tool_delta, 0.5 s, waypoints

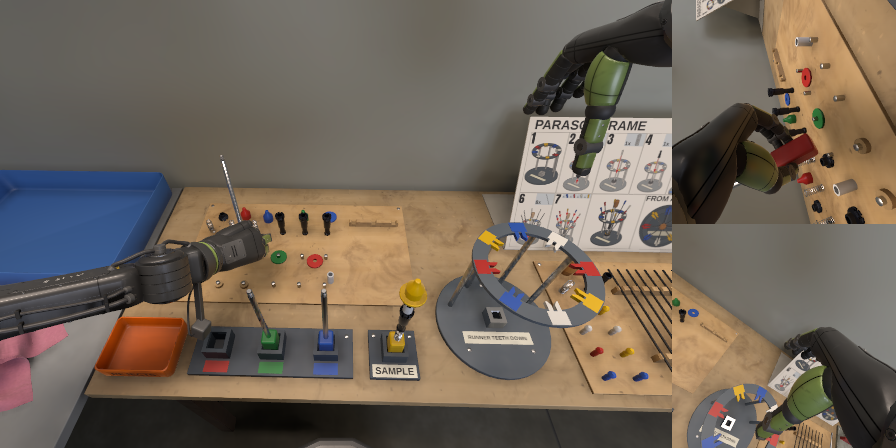R 252 207 322, 0 100 0, 0 0 100, 96, tips 15 -12 123, 21 106 124, 4 106 125, -13 107 122, -28 104 102. L -186 534 408, -23 67 70, -95 1 -32, 21, tips 15 -30 124, 23 -66 125, 6 -66 125, -10 -42 56, -22 -42 51. Base. Head 0 49. Camera 619, 0 75 66, 100 0 0

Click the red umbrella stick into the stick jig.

R500500500 L568575412519455511485t501480493i499511497m499509496r500501501l500500500 B500500500
